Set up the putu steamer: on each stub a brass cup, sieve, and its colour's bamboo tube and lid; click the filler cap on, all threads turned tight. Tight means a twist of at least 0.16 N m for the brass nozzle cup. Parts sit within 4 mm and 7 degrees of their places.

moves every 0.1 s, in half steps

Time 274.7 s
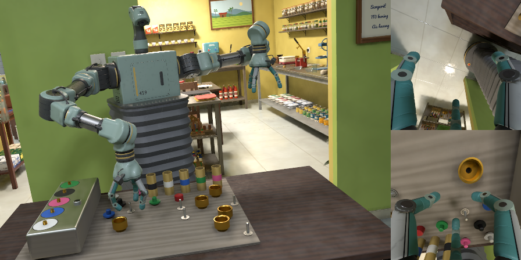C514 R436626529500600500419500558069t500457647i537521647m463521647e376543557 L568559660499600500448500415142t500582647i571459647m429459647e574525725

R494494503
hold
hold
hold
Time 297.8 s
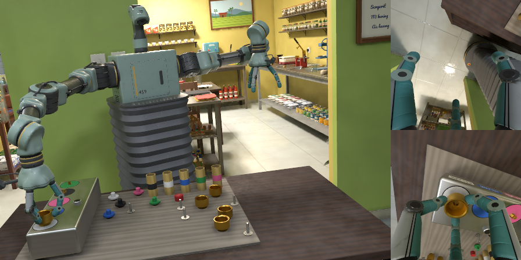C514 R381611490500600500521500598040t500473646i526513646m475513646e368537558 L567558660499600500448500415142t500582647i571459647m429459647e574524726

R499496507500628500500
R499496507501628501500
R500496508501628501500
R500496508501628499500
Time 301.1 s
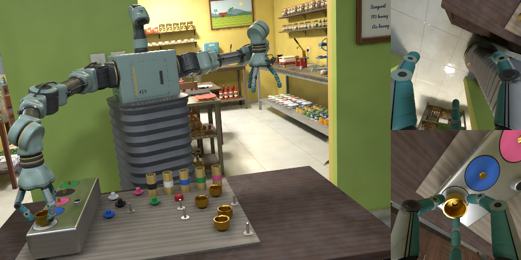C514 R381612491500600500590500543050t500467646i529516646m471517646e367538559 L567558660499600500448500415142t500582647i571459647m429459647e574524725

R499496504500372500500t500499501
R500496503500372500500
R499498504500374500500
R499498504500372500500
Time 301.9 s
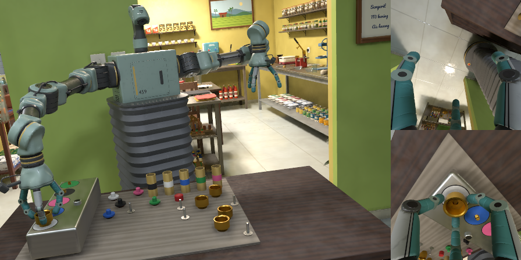C514 R381611491500600500458500591051t500466647i529516646m471516646e367537559 L567558660499600500448500415142t500582647i571459647m429459647e574524725

R499498501500372500500
R499498501500380500500
R500498503500416500500
R499496504500456500500
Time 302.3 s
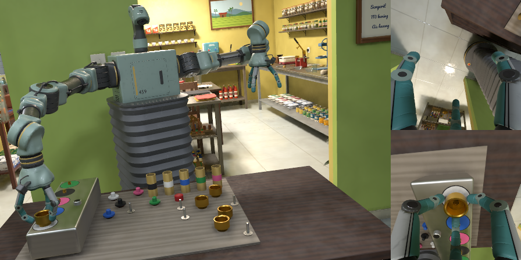C514 R381612490500600500412500547051t500466647i529516646m471516646e368537558 L567558660499600500448500415142t500582647i571459647m429459647e574524725

hold
hold
hold
R499498504500504500500t500505500i497499501m503499501
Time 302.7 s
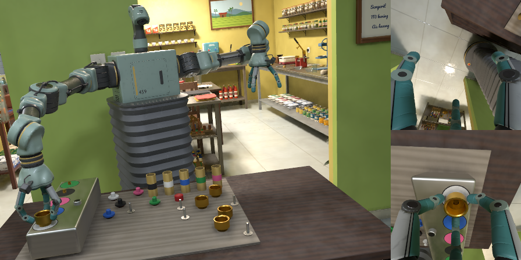C514 R381611491500600500407500536051t500466647i529516646m471516646e368536558 L567558660499600500448500415142t500582647i571459647m429459647e574524725

R500498503500514500500t500506500i497498501m504498501
R500498503500552500500t500506499i496498500m504498500
R500498503500590500500t500502499i499499499m502499499
R499498504500618500500t500507498i491495497m508496497
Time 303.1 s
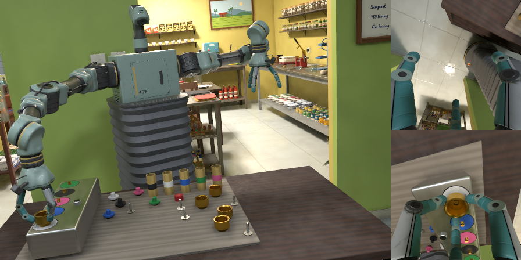C514 R381612490500600500425500567044t500471647i527515647m474515646e369537558 L567558660499600500448500415142t500582647i571459647m429459647e574524725

R497498506499628501500t500513495i483491493m515491493
R497496506499630501500t500517493i478489490m519489491
R497496506500630500500i479490491
R497496506500630500500
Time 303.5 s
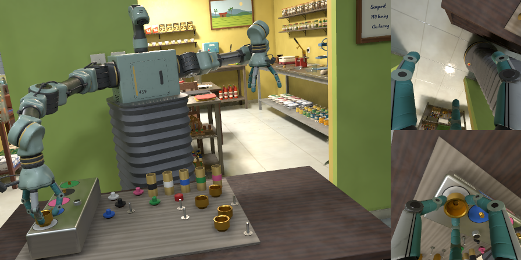C514 R381612490500600500494500600040t500472646i525514646m476513646e368537558 L567558660499600500448500415142t500582647i571459647m429459647e574524726

R499496507500632500500t500516494
R499496507500632500500i481490491
R499496507500630500500
R499496507500630500500
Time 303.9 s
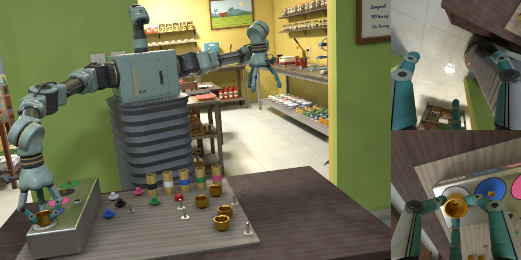C514 R381612490500600500560500580040t500472646i525514646m476513646e368537559 L567558660499600500448500415142t500582647i571459647m429459647e574524726

R499496507500632500500
R499496507501632499500
R499496507501632499500
R499496507501632499500i478497492m514483492e514498497
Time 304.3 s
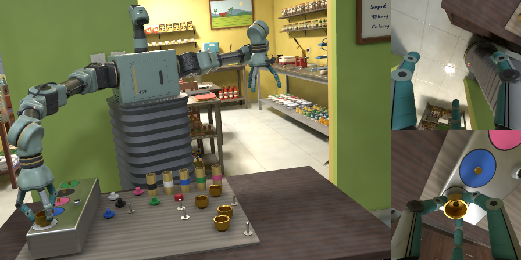C514 R381612490500600500600500504040t500473646i527506645m480521645e367538559 L567558660499600500448500415142t500582647i571459647m429459647e574524726

R500496506500632500500i477503493m512477492
R502494504500634500500i477504493m510475492
R499496501500626500500t500515494i480506494m507472492
R496496499500590500500t500515494i483508495m504470492
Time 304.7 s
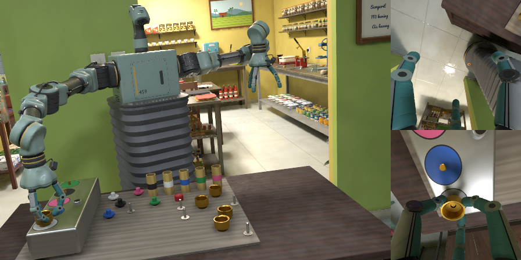C514 R383612491501600501575500434036t500470647i517512644m485524645e368537559 L568559660499600500448500415142t500582647i571459647m429459647e574524726

R489496498499548501500t500515495i491504498m502472494
Rt500516494i499499500m498474495
Ri500497500m496475496
Rt500516494
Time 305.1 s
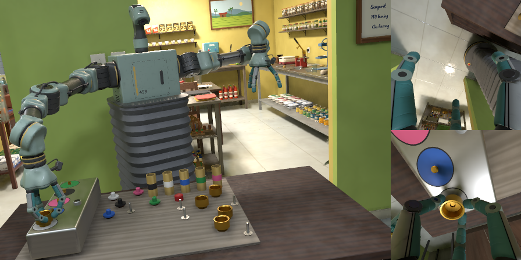C514 R383612490500600501567500426037t500468647i516515644m488523644e368537558 L568559660499600500448500415142t500582647i571459647m429459647e574524726

Rt500512496i499498500m497483498
R486496503500508500500t500504499i499499500m500496500
R486492503500510500500t500499500i500501500m499500500
R487478505499502501500t500497500i501501499m497500500
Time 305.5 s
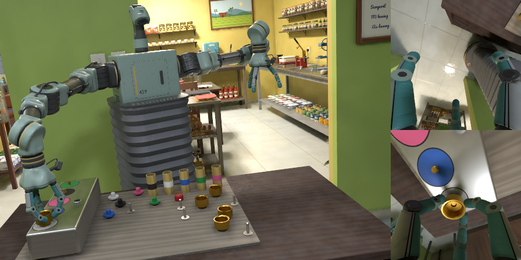C514 R382611491501600501565500424041t500468647i519516645m488527644e368537558 L568558660499600500448500415142t500582647i571459647m429459647e574524726

R495460506499488501500t500496500i501501499m496499500
R516448515500462500500t500495500i501501499m496499500
R545446525499436499500t500489500i513505501m484502501
R579462541500414500500t500492500i516505502m481500502
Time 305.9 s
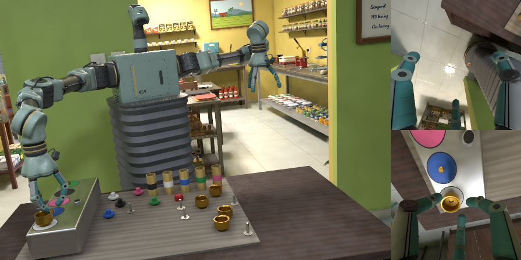C514 R386603493500600500582500443056t500459647i526519645m477526645e365532559 L567558660499600500447500415142t500582647i571459647m429459647e574524725

R605480551500400500500m484498502
R621496558500392500500i507501501m490496501
R625506559500390500500i504500501
R624512561500390500500m497498500
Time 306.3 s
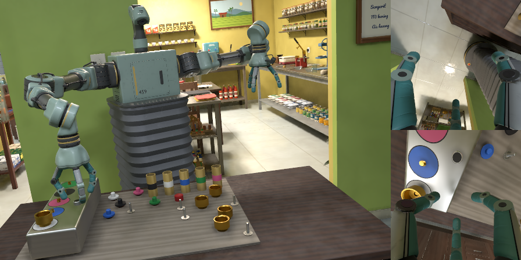C514 R407603502500600500600500505069t500457647i536521647m464523646e366529559 L567558660499600500448500415142t500582647i571459647m429459647e574524725

R624516561500392500500
R621516561501392499500
R621516561501392499500
R622516559501390499500
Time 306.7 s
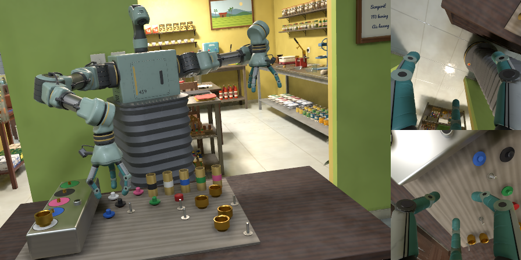C514 R429606513500600500575500566070t500457647i537521647m463522646e375529557 L567558660499600500448500415142t500582647i571459647m429459647e574524725

R624518561500390500500
R622518559500390500500
R622516559500392500500
R621516558501392499500
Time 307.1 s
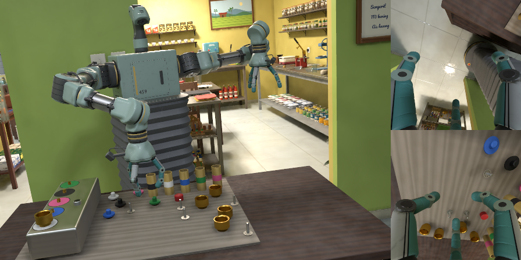C514 R449609522499600500525500597070t500457647i537521647m463522646e390530555 L568558660499600500448500415142t500582647i571459647m429459647e574524725

R621516558500392497500
R621518558500390497500
R620522559499390499500
R618526558500390500500
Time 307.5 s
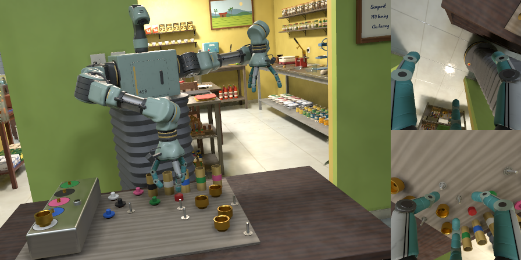C514 R471613532500600500460500591070t500457647i537521647m463522646e409532557 L568558660499600500448500415142t500582647i571459647m429459647e574524725

R614532557500392500500
R598538547500392500500
R579544538500394497500
R548542525500414497500
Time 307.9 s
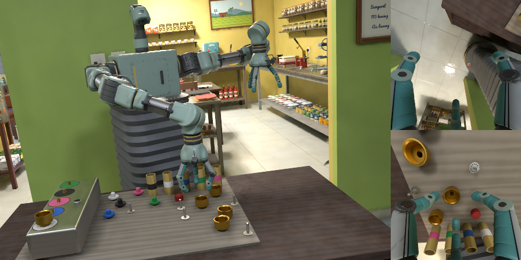C514 R491621541499600500408499540070t500457647i537521647m463522646e427537563 L568559660499600500448500415142t500582647i571459647m429459647e574524725

R522536512500438497500
R504522504499466499500
hold
hold
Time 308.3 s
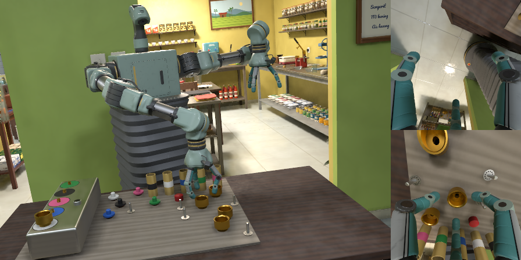C514 R493625542500600500402500520070t500457647i537521647m463522646e431540565 L567558660499600500448500415142t500582647i571459647m429459647e574524725

hold
hold
hold
R494496500
hold
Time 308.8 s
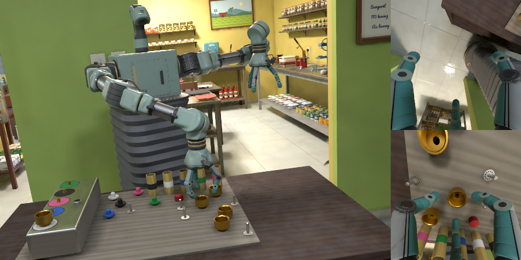C514 R493625542500600500402500520070t500457647i537521647m463522646e431540565 L568558660499600500448500415142t500582647i571459647m429459647e574524725

R494496500
hold
hold
R496508502t500506500i495497500m504497501
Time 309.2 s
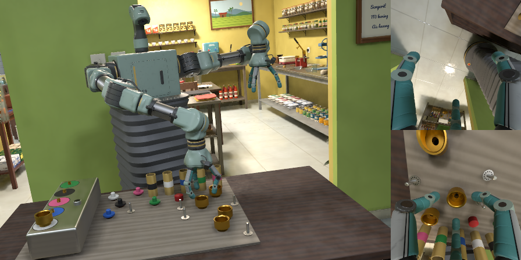C514 R493625542500600499402500521070t500457647i537521647m463522646e431540565 L568558660499600500448500415142t500582647i571459647m429459647e574524725

R496520499
R496530499t500506500m504497500
R496530499t500506500i495497500m505497500
R496524502t500506500i495497500m505497500
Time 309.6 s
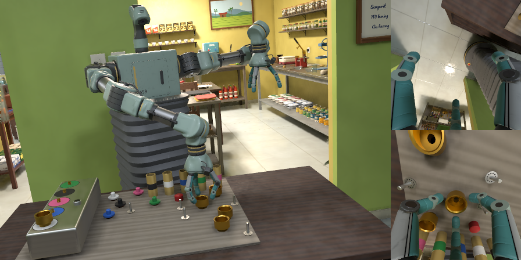C514 R493631541500600500402500521055t500465647i531518647m468518647e432544566 L568558660499600500448500415142t500582647i571459647m429459647e574524725

R496518502t500506500i495497500m505497500
Rt500506500i495497500m505497500
Rt500506500i495497500m505497500
Rt500506500i495497500m505497500
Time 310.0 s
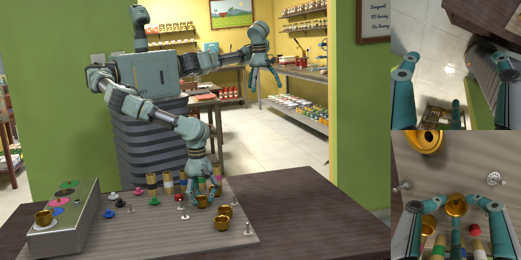C514 R493632541500600499402500521043t500472647i526515647m474515647e432546566 L568558660499600500448500415142t500582647i571459647m429459647e574524725

R497498503t500501500i499499500m502499500
Rt500507497i491495496m508495496
Rt500513494i483490492m516490492
Rt500518492i478487489m522487489
R496486502500496500500m521488490
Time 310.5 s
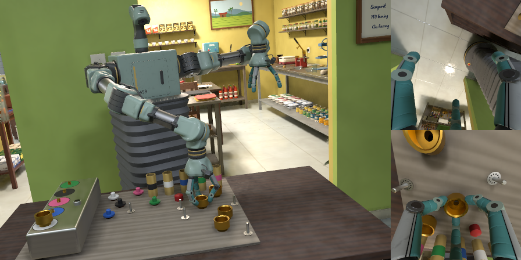C514 R493633541500600500402500520040t500473646i524514646m475514646e432546567 L568558660499600500448500415142t500582647i571459647m429459647e574524725

R494468500500490500500
R479446497500480500500
R456428492500466500500
R426422483500458500500
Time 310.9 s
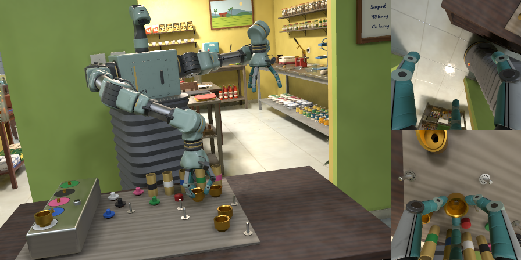C514 R489624540500600499400500506039t500473646i524514646m475515646e428540564 L568559660499600500448500415142t500582647i571459647m429459647e574524725

R403426475501452499500
R386440470501452499500
R376452469500450500500
R374460468500452500500
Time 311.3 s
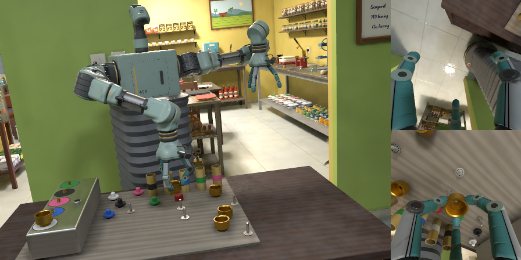C514 R469614535501600499403500476039t500473646i524514646m475515646e409529557 L567558660499600500448500415142t500582647i571459647m429459647e574524725

R374464468501452501500
R374468468501452501500
R373472469501450501500
R371472468500450500500
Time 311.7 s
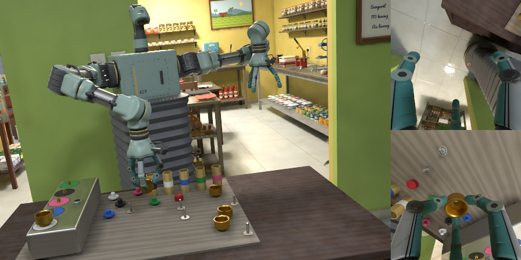C514 R450609529500600500412500452039t500473646i524514646m476515646e389523555 L568558660499600500448500415142t500582647i571459647m429459647e574524725

R371472468500452500500
R373472466500452500500
R374472468500450500500
R374472468500450500500
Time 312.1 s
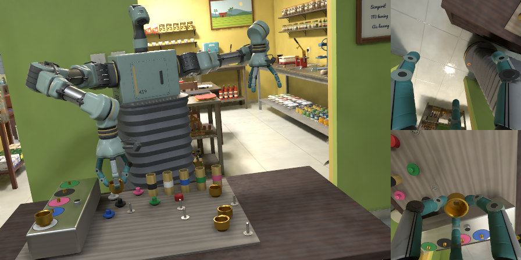C514 R425604522501600500433500425039t500473646i524514646m476515646e371519558 L567558660499600500448500415142t500582647i571459647m429459647e574524726

R373472469500450500500
R371472468499452501500
R373474466499452501500
R373478466499450501500
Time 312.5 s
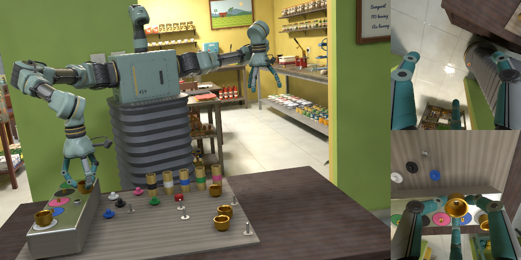C514 R402600516500600500458500409039t500473646i524514646m476515646e356517563 L567558660499600500448500415142t500582647i571459647m429459647e574524725

R374484468500450500500
R383494470500450500500e454516520
R400508475500450500500
R429520483499456501500
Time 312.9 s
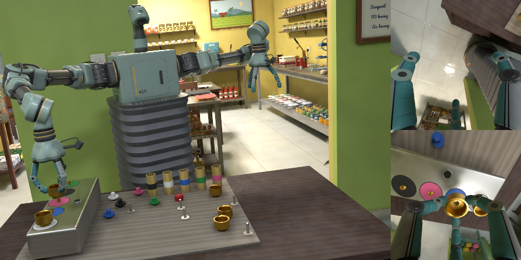C514 R382600511501600500487500401039t500473646i524514646m476515646e346519568 L567558660499600500448500415142t500582647i571459647m429459647e574524725

R459528492499466501500
R483522498499480501500
R496512502
hold
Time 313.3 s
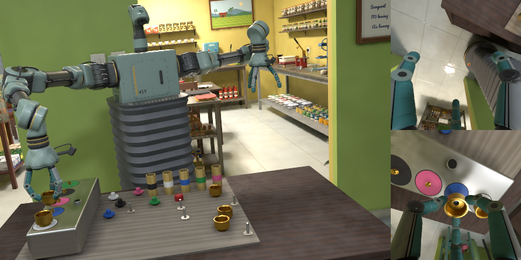C514 R379604510500600500499500400039t500473646i524514646m476515646e345521568 L567558660499600500448500415142t500582647i571459647m429459647e574524725

hold
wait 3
R501498501
hold
hold
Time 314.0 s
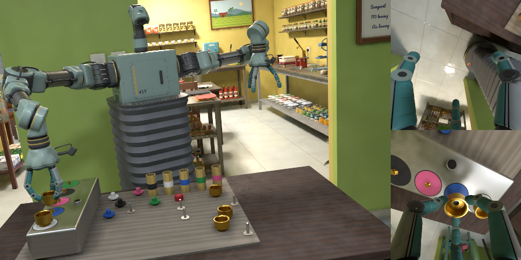C514 R379604510500600500499500400039t500473646i524514646m476515646e345521568 L567558660499600500448500415142t500582647i571459647m429459647e574524725

R500496503
hold
hold
R497504503
R496510502
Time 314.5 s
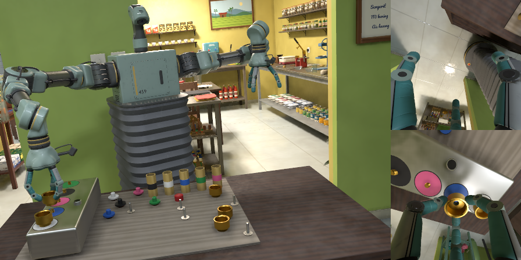C514 R379604510500600500499500400039t500473646i524514646m476515646e345522568 L567558660499600500448500415142t500582647i571459647m429459647e574524725

R496518502
R499518501
R500518503
R500514503t500516494m520487491
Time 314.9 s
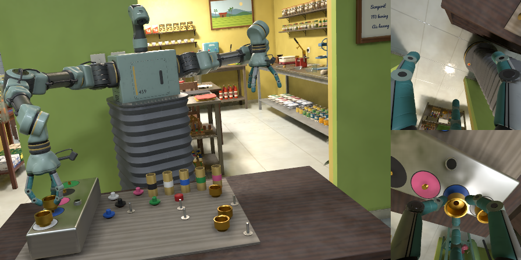C514 R379608510500600500499500400039t500473646i524514646m476515646e345523568 L567558660499600500448500415142t500582647i571459647m429459647e574524725

R499512501
R499506501500506500500
R500502503500542500500
R500500503500584500500
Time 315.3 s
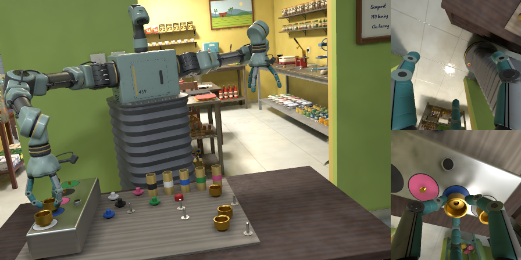C514 R379610510500600499485500401039t500473646i524514646m475515646e346525567 L567558660499600500448500415142t500582647i571459647m429459647e574524725

R500500503501614499500
R499500504501626499500
R499500504500628500500
R499500504500628500500
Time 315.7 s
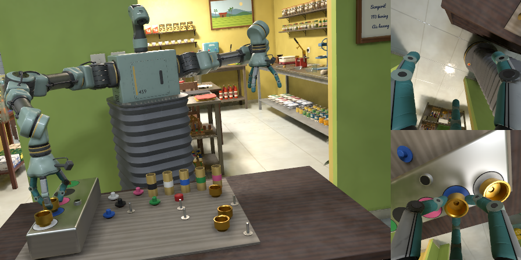C514 R379610510500600500422500438039t500473646i525514646m476515646e345526567 L567558660499600500448500415142t500582647i571459647m429459647e574524725

R499500504500628500500
R499500504501628499500i478489490e507502496
R499500504501630499500
R499498504500630500500
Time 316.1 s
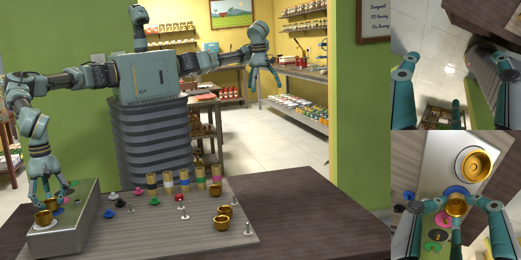C514 R379610510500600500400500501039t500473646i525514646m476515646e345526567 L567558660499600500448500415142t500582647i571459647m429459647e574524725

R499500504501628501500
R497500506501628501500
R497500506500628500500
R497500506500630500500
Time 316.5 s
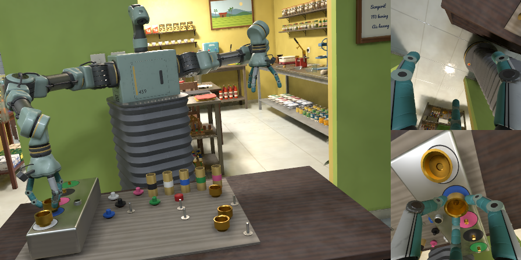C514 R379610509500600499438500578039t500473647i525514646m476514646e345527567 L567558660499600500448500415142t500582647i571459647m429459647e574524725

R499500507500628500500
R500500506501628499500
R500500506501628499500m518487490
R500500506501630499500
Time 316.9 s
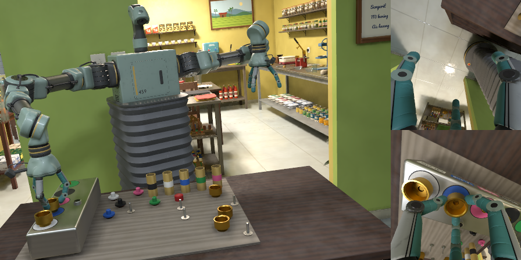C514 R379610510500600500511500599039t500473647i525513646m476514646e344529568 L567558660499600500448500415142t500582647i571459647m429459647e574524725

R500500506501628501500e505504494
R500498506501628501500
R500498506500628500500
R500500506501628499500
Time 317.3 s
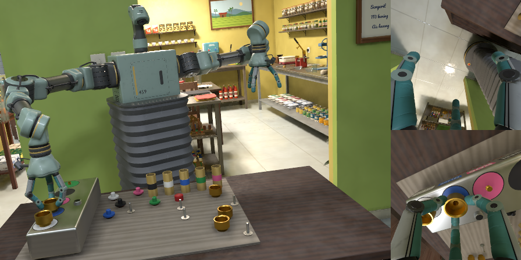C514 R379610510499600500578501563039t500472647i524514646m475513646e344529568 L567558660499600500448500415142t500582647i571459647m429459647e574524725

R500500506501628499500
R502498504501628499500m520489491
R502498504500630500500
R500498503500630500500e504502498
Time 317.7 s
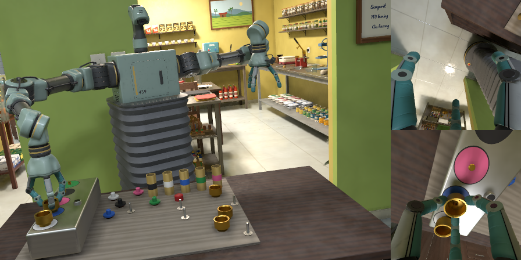C514 R379610510500600500599500489039t500473647i523514646m474513646e344531568 L567558660499600500448500415142t500582647i571459647m429459647e574524725

R500500503500628500500
R500500503500628500500
R500500503500628500500
R499498504500622500500
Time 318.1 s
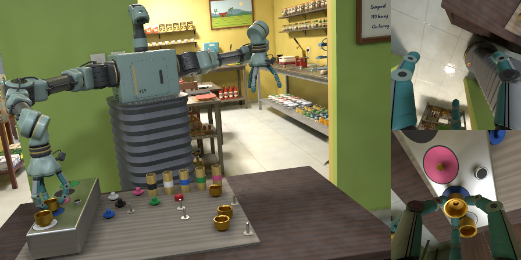C514 R379610510500600500570500429039t500473647i523514646m474513646e344532568 L567558660499600500448500415142t500582647i571459647m429459647e574524726

R499498504501586499500t500517493i481488490m521489490
hold
hold
hold
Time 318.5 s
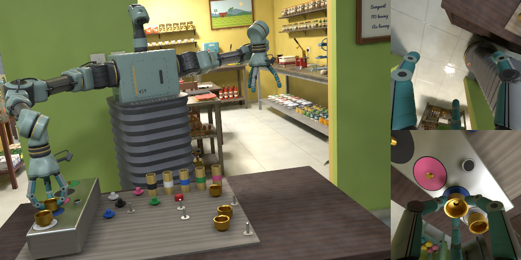C514 R379610510500600501539501408039t500474646i524514646m475515646e344533568 L567558660499600500448500415142t500582647i571459647m429459647e574524726

R500498503
Rt500512496i484490493m516490494
R500500503500496500500t500504499i494497498m506497498
R500500503500486500500t500499500i501500500m499500500
R500500503500450500500t500498500i502501500m498501500
R500500503499412499500t500497500i503501500m498502500
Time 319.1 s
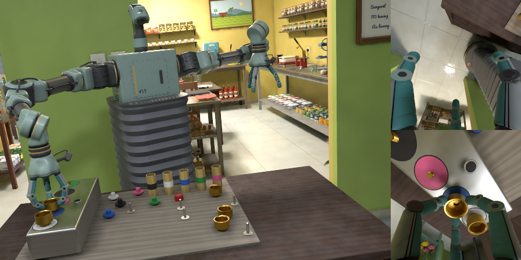C514 R379610510500600501548501412044t500472647i525516647m472515647e344533568 L567558660499600500448500415142t500582647i571459647m429459647e574524726

R499498501499384499500t500496500i504501500m498502500
R499496501499374499500i503501500
R499496501499372501500t500497500
R500496503499372501500
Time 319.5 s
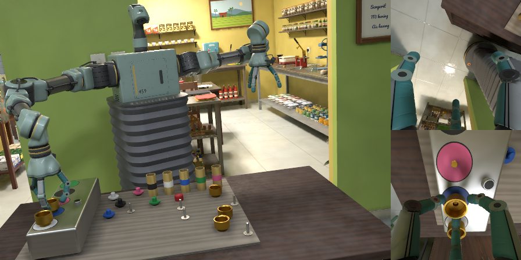C514 R379611510500600500594500467050t500468647i529517647m471517647e344532568 L567558660499600500448500415142t500582647i571459647m429459647e574524726

R500496503500372500500e510488493
R499496501500372500500t500499500
R499498501500372500500
R499498501500372500500
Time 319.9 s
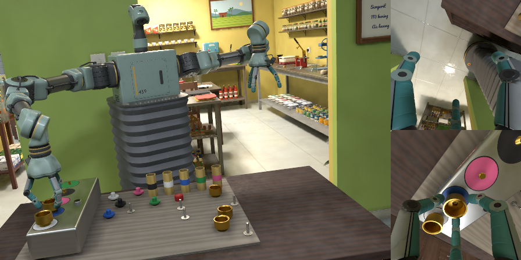C514 R379610510500600500590500543052t500466647i529517647m470517647e344530568 L567558660499600500448500415142t500582647i571459647m429459647e574524725

R500498503500372500500
R499496501500372500500
R500496503500370500500
R500496503499370499500
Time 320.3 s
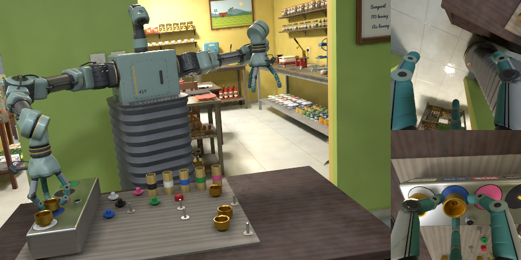C514 R379610510499600500534500594052t500466647i529517647m470517647e345529568 L567558660499600500448500415142t500582647i571459647m429459647e574524725

R500498503499372499500
R499498501500372500500
R499498501500372500500e511490494 Le501500496
R499498501500372500500
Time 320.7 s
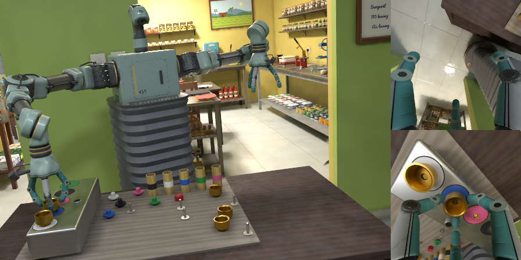C514 R379610510500600500457500590052t500466647i529517647m470517647e345528568 L567558660499600500448500415142t500582647i571459647m429459647e574524725

R499498501500372500500
R500498503500372500500
R499496501499372499500
R499496501499372499500
